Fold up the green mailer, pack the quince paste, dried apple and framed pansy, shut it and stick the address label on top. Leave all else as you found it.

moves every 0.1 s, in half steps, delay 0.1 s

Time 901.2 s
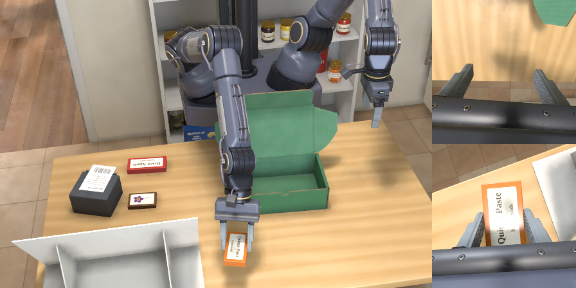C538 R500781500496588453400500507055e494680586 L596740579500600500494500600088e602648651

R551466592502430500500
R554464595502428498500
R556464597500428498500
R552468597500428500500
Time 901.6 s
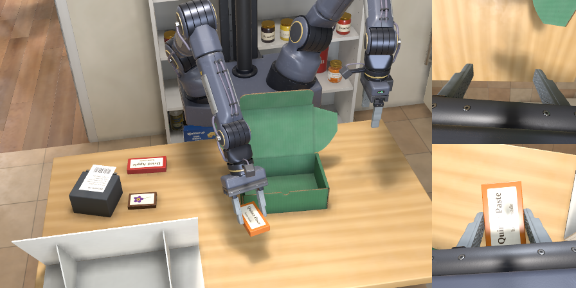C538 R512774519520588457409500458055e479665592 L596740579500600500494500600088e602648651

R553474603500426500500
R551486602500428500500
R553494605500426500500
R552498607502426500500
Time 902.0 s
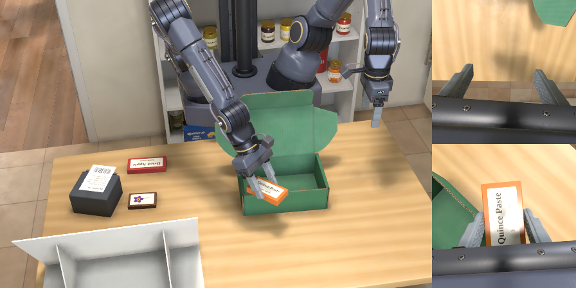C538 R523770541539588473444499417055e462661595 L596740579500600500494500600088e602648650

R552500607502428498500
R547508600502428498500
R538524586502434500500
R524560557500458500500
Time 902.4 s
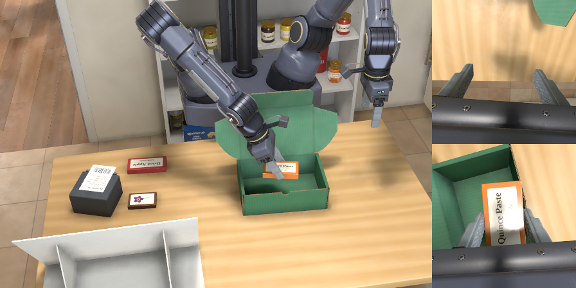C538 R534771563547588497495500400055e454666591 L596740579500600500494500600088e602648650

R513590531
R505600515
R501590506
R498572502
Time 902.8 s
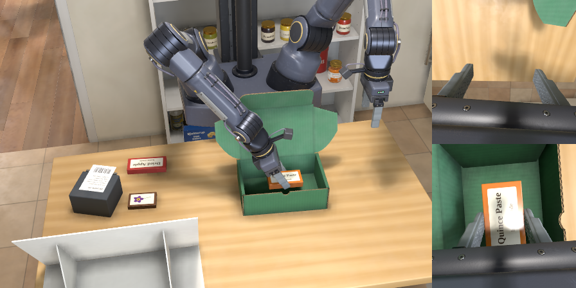C538 R537790568547588503507500400055e459677582 L596740579500600500494500600088e602648650

R498552502500500500513
R498530502
hold
hold
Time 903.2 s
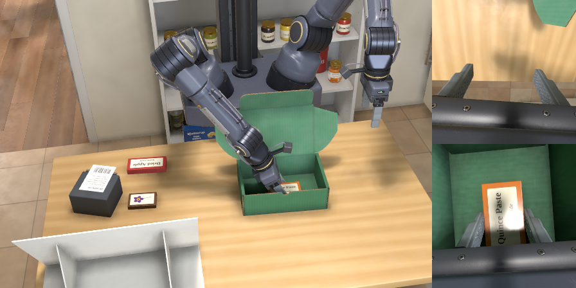C538 R537799569547588503507500400055e462686577 L596740579500600500494500600088e602648651

hold
hold
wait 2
R500458502
R498416502
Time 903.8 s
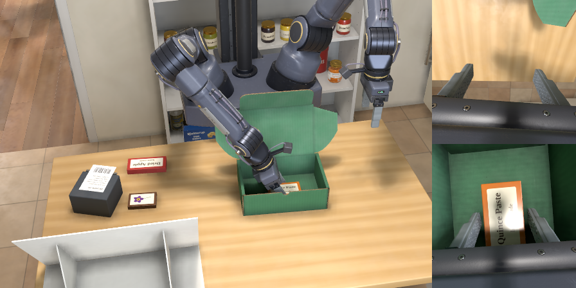C538 R537800569547588503507500400068e462686577 L596740579500600500494500600088e602648650

R489390502
R475390504500500500503
R442412506500500502500
R408438506501500504504
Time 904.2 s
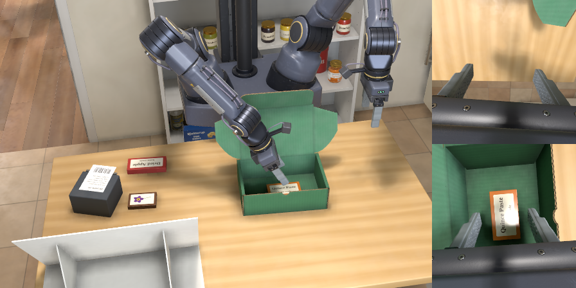C538 R535779569547588503507500400068e454672586 L596740579500600500494500600088e602648650

R387470506501500506500
R379492507501500506506
R375502508501500506500
R377502509499500506500
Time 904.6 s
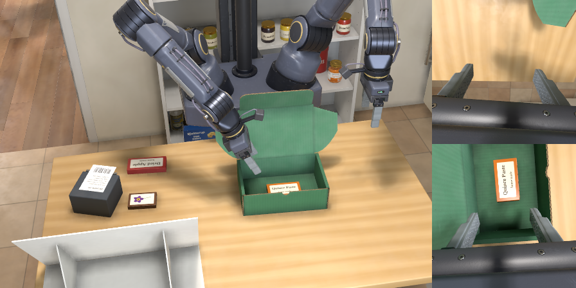C538 R512771570543590503507500400074e436665598 L596740579500600500494500600088e602648650

R376502513499502506500
R379504517501502506504
R381508528501500506500
R384512536501500506500
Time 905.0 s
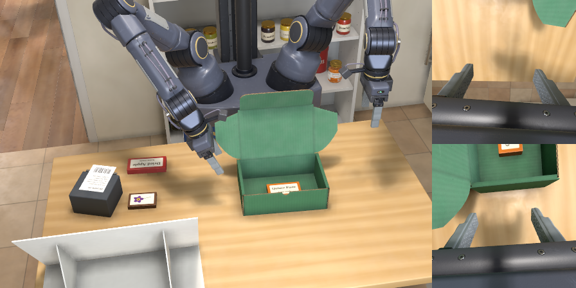C538 R486772572540592502506500400078e423663610 L596740579500600500494500600088e602648650

R388516547499500506500
R389518555499500508505
R392520560501500508500
R396520559501500506500
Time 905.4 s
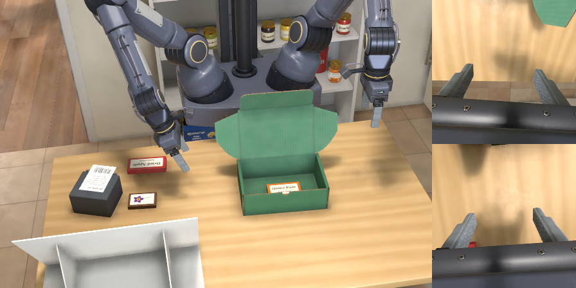C538 R461775582536593502506499400083e415660625 L596740579500600500494500600088e602648650

R394522560501502506500
R396520559499502506504
R398518557499500506500
R405518554501500506500
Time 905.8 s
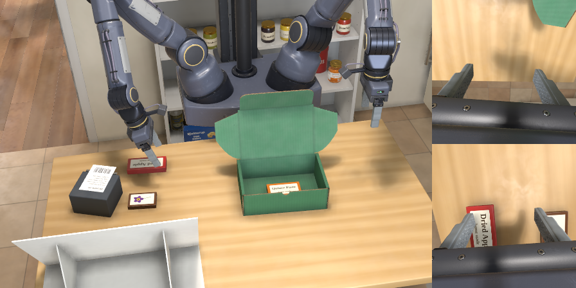C538 R439780594532595501505500400087e412659636 L596740579500600500494500600088e602648650

R421514545501500506500
R439510534
R466506522499500504500
R488502508
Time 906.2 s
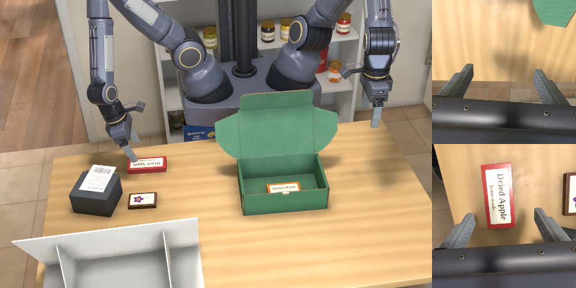C538 R421783603529596501505500400087e410659642 L596740579500600500494500600088e602648650

hold
hold
hold
hold
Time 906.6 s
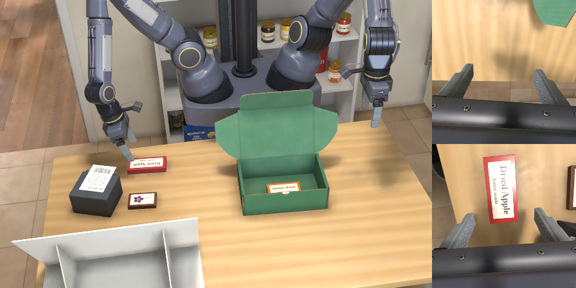C538 R420783604528596501505500400087e410659643 L596740579500600500494500600088e602648650

hold
hold
R502498500
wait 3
R517522505
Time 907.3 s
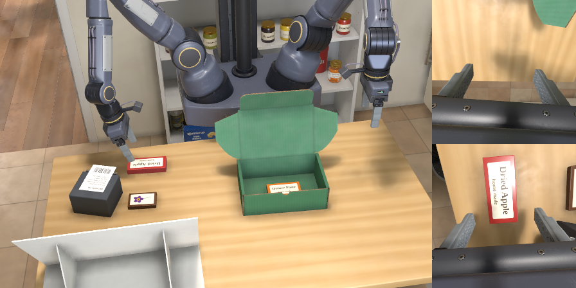C538 R420783604528596501505500400087e410659642 L596740579500600500494500600088e602648650

R535544508
R541558507500502500500
R534558504
R526552505
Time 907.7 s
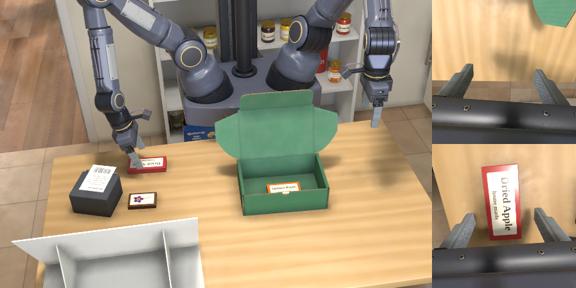C538 R427793605528596501504500400087e406664638 L596740579500600500494500600088e602648650

R516542503500500500500
R508524503
hold
hold
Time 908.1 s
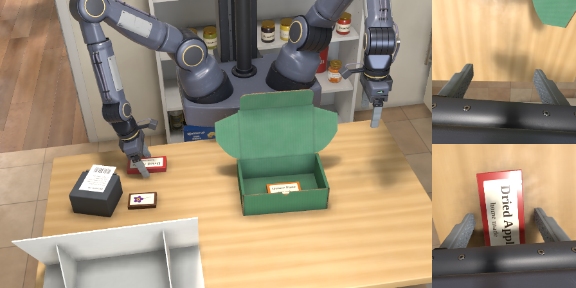C538 R429801605528596501504500400087e402671631 L596740579500600500494500600088e602648650

hold
R502500502500500500460
R502500500500500500460
R500498500500500500460
R500498502
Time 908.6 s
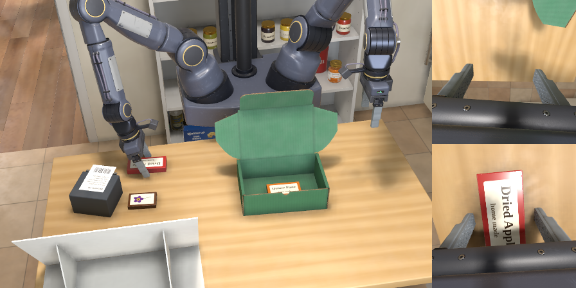C538 R430801605528596501504500400087e402671630 L596740579500600500494500600088e602648650

hold
R500498502500500500468
hold
hold
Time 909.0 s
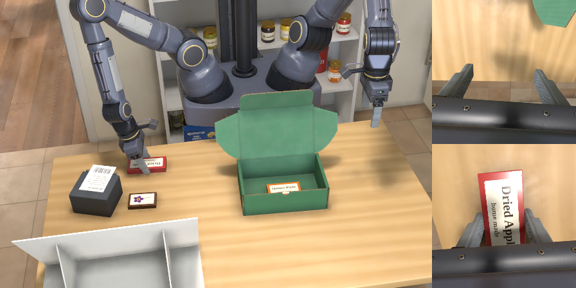C538 R429801605528596501504500400056e402671630 L596740579500600500494500600088e602648650

R502480502
R502446502
R502424502
R502418502
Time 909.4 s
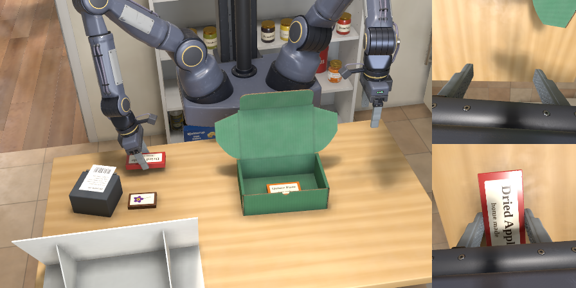C538 R429793605527596501504500400056e404667634 L595740579500600500494500600088e602648650

R502438502
R502470502
hold
hold
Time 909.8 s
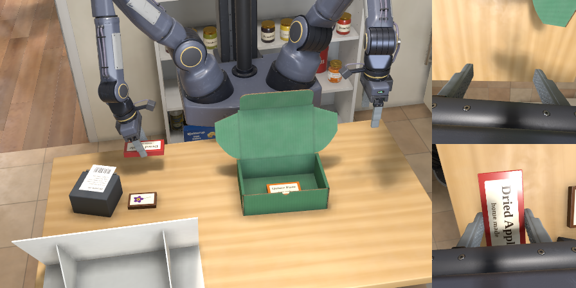C538 R430783605528596501504500400056e412657641 L596740579500600500494500600088e602648650

hold
hold
R527492474
R556488445
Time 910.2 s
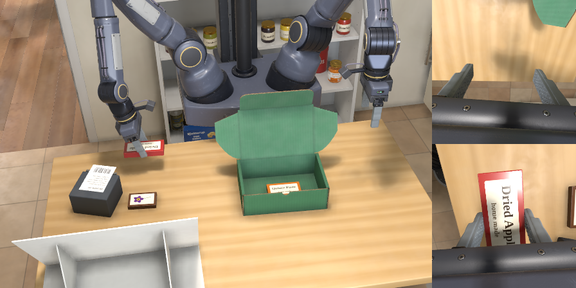C538 R430783605528596501504500400056e412657641 L596740579500600500494500600088e602648650

R576486426
R581484421
R583484419498498500500
R583484421
